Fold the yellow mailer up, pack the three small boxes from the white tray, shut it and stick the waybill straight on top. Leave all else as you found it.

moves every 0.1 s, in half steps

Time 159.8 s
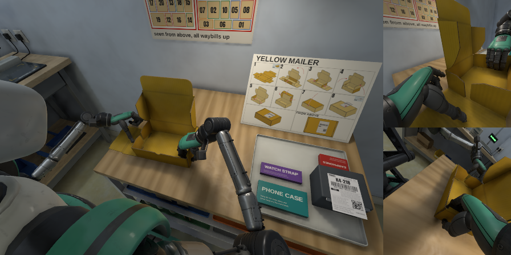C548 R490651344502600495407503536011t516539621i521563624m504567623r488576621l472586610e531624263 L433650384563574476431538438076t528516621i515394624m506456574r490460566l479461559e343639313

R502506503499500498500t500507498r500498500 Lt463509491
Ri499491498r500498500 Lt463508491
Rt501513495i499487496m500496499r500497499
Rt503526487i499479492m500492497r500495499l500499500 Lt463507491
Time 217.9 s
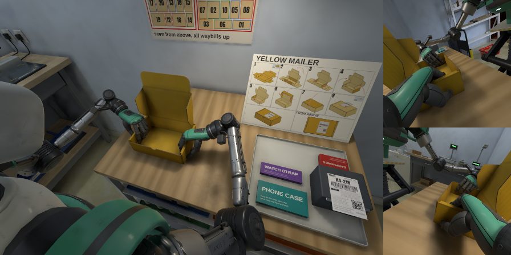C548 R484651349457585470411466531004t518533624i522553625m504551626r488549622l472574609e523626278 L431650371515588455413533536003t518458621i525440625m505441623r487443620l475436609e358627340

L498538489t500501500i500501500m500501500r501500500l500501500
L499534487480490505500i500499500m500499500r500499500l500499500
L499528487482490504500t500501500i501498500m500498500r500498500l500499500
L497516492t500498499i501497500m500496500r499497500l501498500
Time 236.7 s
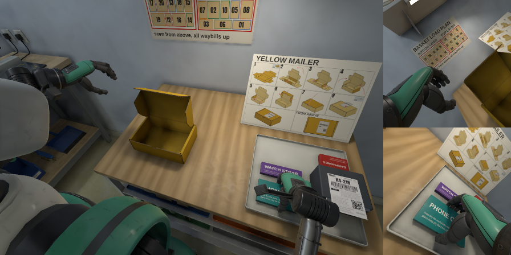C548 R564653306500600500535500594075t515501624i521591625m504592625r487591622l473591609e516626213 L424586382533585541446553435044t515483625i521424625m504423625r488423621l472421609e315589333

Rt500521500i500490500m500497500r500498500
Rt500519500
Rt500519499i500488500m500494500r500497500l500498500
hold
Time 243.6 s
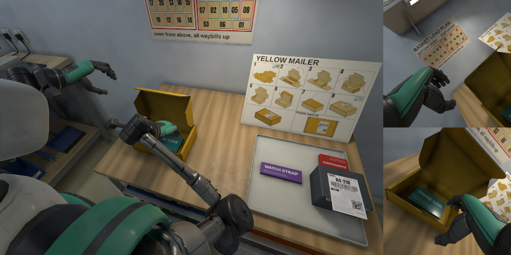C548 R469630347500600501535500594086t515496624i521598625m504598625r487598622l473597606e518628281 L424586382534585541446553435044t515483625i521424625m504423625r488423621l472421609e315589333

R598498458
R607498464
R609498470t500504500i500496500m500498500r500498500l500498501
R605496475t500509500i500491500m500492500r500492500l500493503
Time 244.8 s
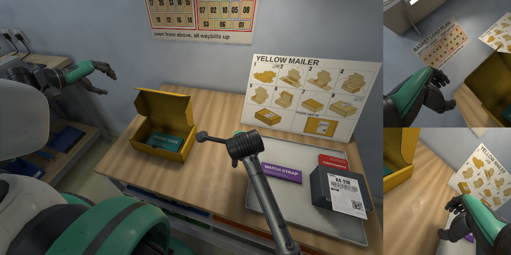C548 R533630330499600500534501594054t515512624i521581625m504583626r487583622l473584609e538610228 L424586382534585541446553435044t515483625i521424625m504423625r488423621l472421609e315589333

R606498488
R607498490
R609498493501500497500
R609498498
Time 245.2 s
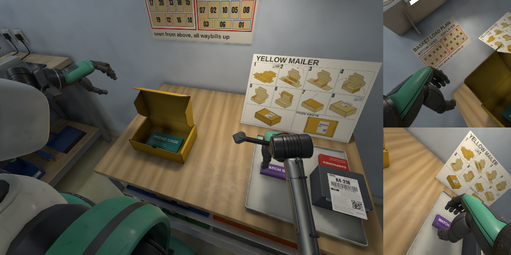C548 R555629328500600500534500594055t515512624i521581625m504582626r487582622l473584609e537610227 L424586382534585541446553435044t515483625i521424625m504423625r488423621l472421609e315589333

R606498500
R570498499500500500500
R528498499
hold
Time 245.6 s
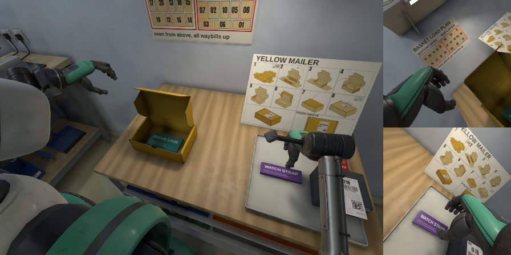C548 R571629328500600500534501594055t515512624i521581625m504582626r487582622l473584609e540608229 L424586382533585541446553435044t515483625i521424625m504423625r488423621l472421609e315589333

hold
hold
R500544500
R501584502
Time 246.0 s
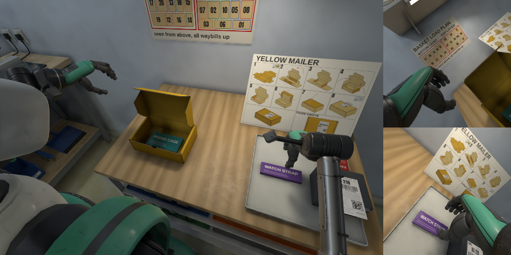C548 R570632328500600500534500594055t515512624i521581625m504582626r487582622l473584609e539609229 L424586382533585541446553435044t515483625i521424625m504423625r488423621l472421609e315589333

R500596500
R500578500
R500560500
R500540500
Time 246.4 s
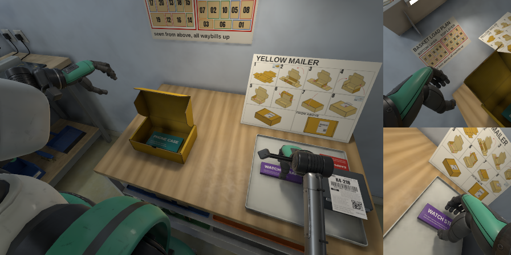C548 R570649328500600499534501594055t515512624i521581625m504582626r487582622l473584609e535615227 L424586382533585541446553435044t515483625i521424625m504423625r488423621l472421609e316589333

R500520500
hold
hold
hold
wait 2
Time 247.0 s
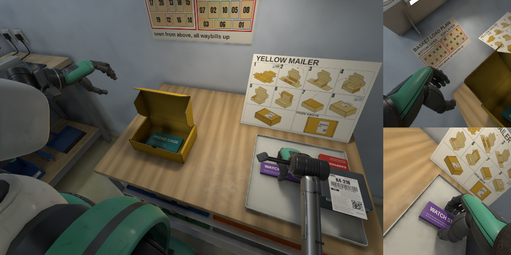C548 R570652328500600500534500594055t515512624i521581625m504582626r487582622l473584609e534616227 L424586382533585541446553435044t515483625i521424625m504423625r488423621l472421609e315589333

R500504500
R500508500
R500508500
R501510497500502500500
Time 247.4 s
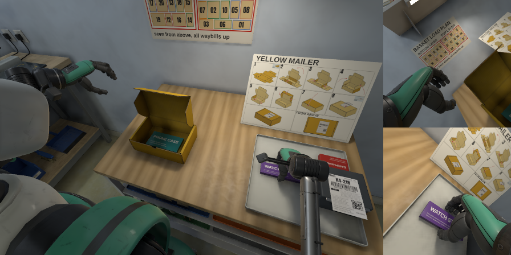C548 R570653328500600500534500594054t515512624i521581625m504582625r487582622l473584609e534616227 L424586382533585541446553435044t515483625i521424625m504423625r488423621l472421609e315589333

R500500500500500500500
hold
R500500500
hold
hold
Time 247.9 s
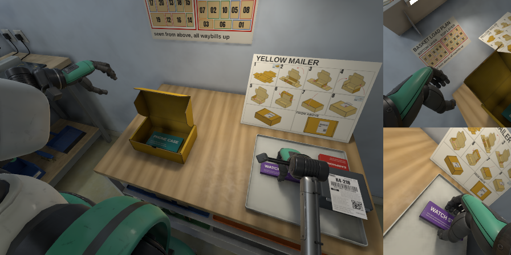C548 R570653328501600500534500594055t515512624i521581625m504582625r487582622l473584609e534616227 L424586382533585541446553435044t515483625i521424625m504423625r488423621l472421609e316589333

hold
R501500497498502501500m500499500
R502500496498504501500t500503500i500497500m500497500r500497500l500498500
Rt500508500i500492500m500491500r500492500l500492500
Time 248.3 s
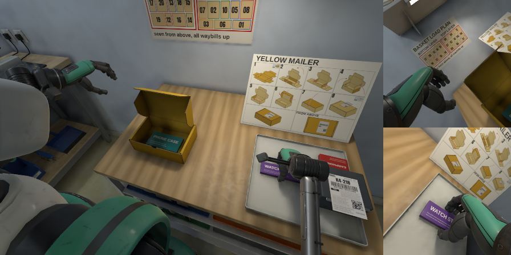C548 R571653328500600499535500594052t515513624i521580625m504581625r487581622l473583609e534616227 L424586382533585541446553435044t515483625i521424625m504423625r488423621l472421609e315589333

Rt500510500i500495500m500490500r500495500l500490500
Rt500504500i500495500m500495500r500495500l500496500
Rt500499500i500500501m500500499r500494500l500496500
Rt500506499i500496500m500499499
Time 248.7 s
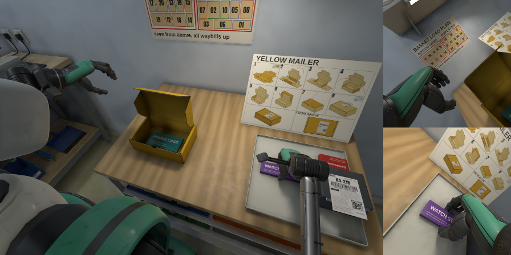C548 R571652328500600499535500594044t515516624i521575626m504575625r487574622l473575609e534616227 L424586382533585541446553435044t515483625i521424625m504423625r488423621l472421609e315589333

Rt501514498i500494499m500497499r500499500
Rt501518497i500492498m500496499r500497499
Rr501496499
Rt500517497i500490498m500494499l500498500
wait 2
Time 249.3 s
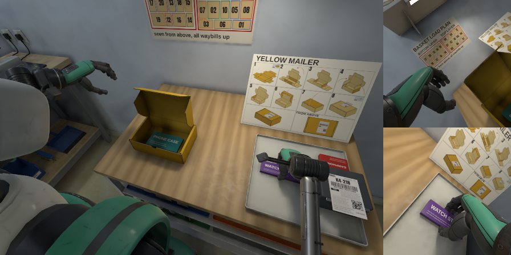C548 R571653328500600499535501594041t516518624i521574625m504574625r488574622l472572609e534616227 L424586382533585541446553435044t515483625i521424625m504423625r488423621l472421609e315589333

R500476500
R498448501
R498424501
R500414500
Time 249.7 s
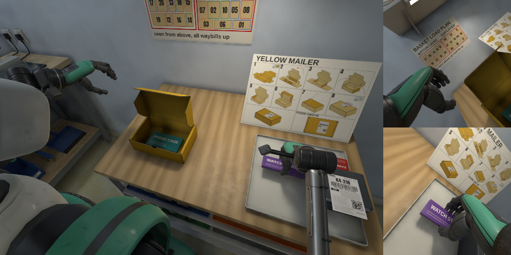C548 R571642328500600499535500594041t516518624i521574625m504574625r488573622l472572609e536613228 L424586382533585541446553435044t515483625i521424625m504423625r488423621l472421609e316589333

R500412500
R496422500
R472454504
R445486506
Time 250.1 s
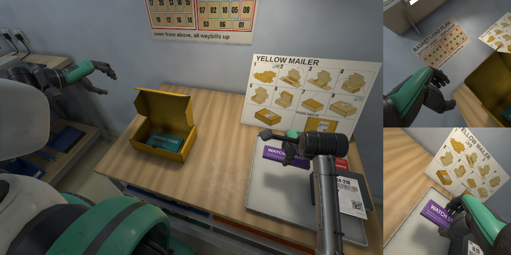C548 R567629328500600500535500593041t516518624i521574625m504574625r488573622l472572609e539608229 L424586382533585541446553435044t515483625i521424625m504423625r488423621l472421609e315589333

R424500507
R415502508
R409502509
R403502511
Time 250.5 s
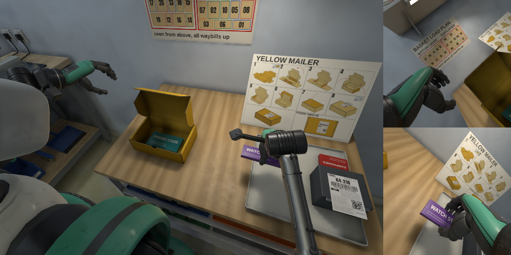C548 R549629330500600499536500593041t516518624i521574625m504574625r488573622l472572609e538610228 L424586382533585541446553435044t515483625i521424625m504423625r488423621l472421609e316589333

R398502510
R394502512
R392502513
R391500514
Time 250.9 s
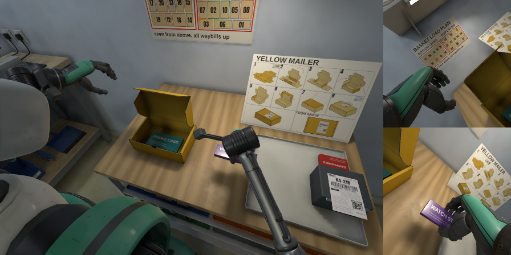C548 R526630333500600500535500593041t516518624i521574625m504574625r488573622l472572609e540609232 L424586382533585541446553435044t515483625i521424625m504423625r488423621l472421609e316589333

R390502512
R392502513
R395502516
R397502520
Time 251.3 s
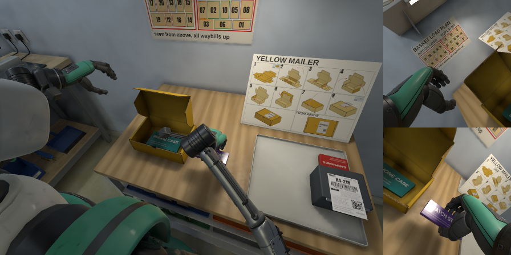C548 R504630337500600500535500593041t516518624i521574625m504574625r488573622l472572609e540613245 L424586382533585541446553435044t515483625i521424625m504423625r488423621l472421609e316589333

R396502527
R396502529
R395502535
R397502538
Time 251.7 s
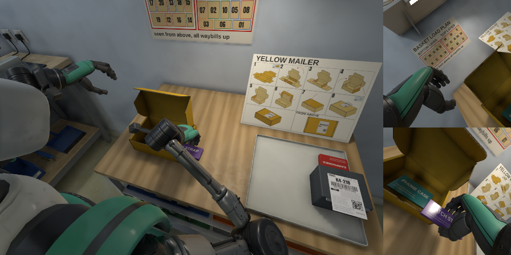C548 R482630343500600500535500594041t516518624i521574625m504574625r488573622l472572609e531623267 L424586382533585541446553435044t515483625i521424625m504423625r488423621l472421609e316589333

R402502542
R412504548
R434506565
R455506580
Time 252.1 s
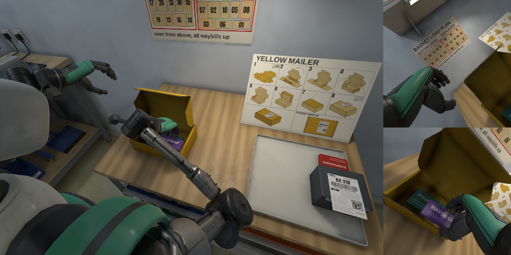C548 R466632356500600499535501594041t516518624i521574625m504574625r488573622l472572609e517626286 L424586382533585541446553435044t515483625i521424625m504423625r488423621l472421609e316589333

R468508586
R474514580
R482542554
R487568525
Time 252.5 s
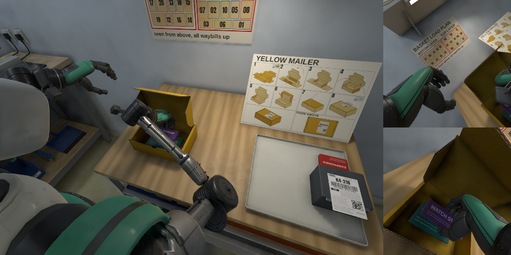C548 R460638369500600499535501594041t516518624i521574625m504574625r488573622l472572609e509625295 L424586382533585541446553435044t515483625i521424625m504423625r488423621l472421609e316589333

R495572508
R500558500e509514476
R503540498
R502524499t499513497i500494499m500496499r500498500
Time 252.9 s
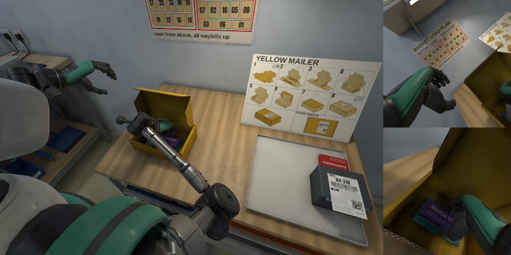C548 R460649370500600500535500594041t516518624i521574625m504574625r488573622l472572609e510628290 L424586382533585541446553435044t515483625i521424625m504423625r488423621l472421609e315589333

R502510499t500504500i500498500m500499500r500499500
Rt500499500i500501500m500501500r500501500l500501500
Rt500499500i500502500m500502500r500501500l500502500
R500504500t500499500i500502500m500502500r500502500l500503500
Rt500498500i500503500m500503500r500503500l500503500
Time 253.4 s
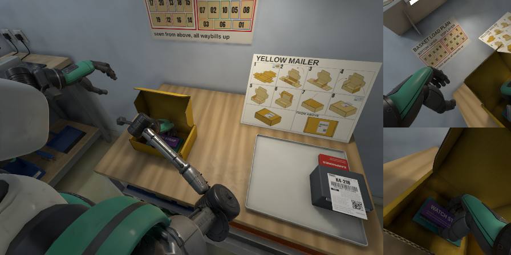C548 R460649370500600500535500594045t515516624i521575625m504576625r487575622l472574609e510628290 L424586382533585541446553435044t515483625i521424625m504423625r488423621l472421609e315589333

Rt500496500i500506500m500505500r500506500l500506500
Rt500496500i500507500r500506500l500508500
Rt500496500i500507501m500504501l500507500
Ri500506501m500503501
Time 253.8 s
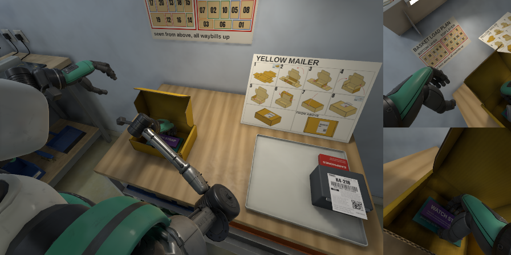C548 R460649370500600500535500594053t515512624i521581625m504580625r487581622l472582610e510628290 L424586382533585541446553435044t515483625i521424625m504423625r488423621l472421609e315589333

Rm500503501l500502500
Rt500501500
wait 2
R502466499
R502430499i499500500
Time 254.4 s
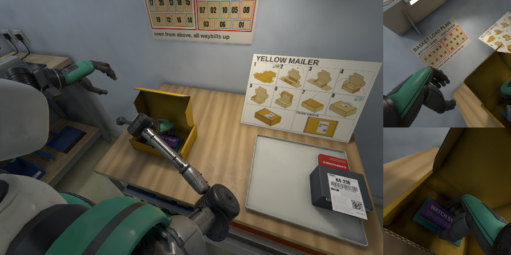C548 R460647370500600500535500594056t515512624i521584626m504582626r487581622l472583610e510628291 L424586382533585541446553435044t515483625i521424625m504423625r488423621l472421609e315589333

R500420500i500497500m501500500
R500438493500500500500m500499500
R506456468
R512470440i500499500
